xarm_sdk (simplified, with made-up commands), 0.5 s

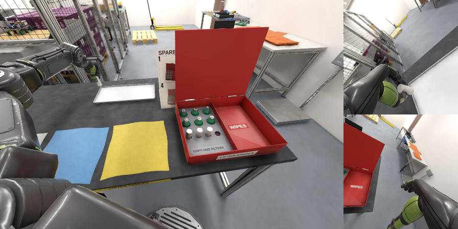R 454 -364 434, 0 0 -100, 100 0 0, 96, tips 15 -12 123, 21 106 124, 4 106 125, -13 107 122, -28 104 102. L 569 670 108, 3 17 -99, -88 -46 -11, 16, tips 15 -28 124, 24 -59 125, 6 -59 125, -10 -41 57, -22 -41 52. Base. Head 20 46. Camera 98 29 484, 65 24 -72, 34 -94 0
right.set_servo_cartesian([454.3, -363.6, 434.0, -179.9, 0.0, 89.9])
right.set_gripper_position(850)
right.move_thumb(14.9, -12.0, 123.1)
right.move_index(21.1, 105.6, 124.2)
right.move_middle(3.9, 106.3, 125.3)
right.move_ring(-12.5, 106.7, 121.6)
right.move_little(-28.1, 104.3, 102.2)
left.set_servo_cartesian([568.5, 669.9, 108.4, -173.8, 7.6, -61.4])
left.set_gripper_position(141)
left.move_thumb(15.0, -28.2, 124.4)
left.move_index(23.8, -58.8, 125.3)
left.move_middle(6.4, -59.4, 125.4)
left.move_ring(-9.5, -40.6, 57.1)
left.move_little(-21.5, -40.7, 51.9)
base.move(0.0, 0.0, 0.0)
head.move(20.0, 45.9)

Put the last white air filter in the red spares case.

right.set_servo_cartesian([453.7, -363.7, 434.2, -179.9, -0.1, 89.9])
left.set_servo_cartesian([496.3, 616.5, 144.9, -173.6, 7.7, -63.1])
left.set_gripper_position(6)
left.move_thumb(16.0, -42.7, 120.4)
left.move_index(22.8, -52.3, 123.3)
left.move_middle(6.4, -52.9, 122.9)
left.move_ring(-9.7, -42.8, 55.9)
left.move_little(-21.3, -41.1, 51.5)
base.move(0.2, 0.0, 0.0)
head.move(19.8, 45.9)
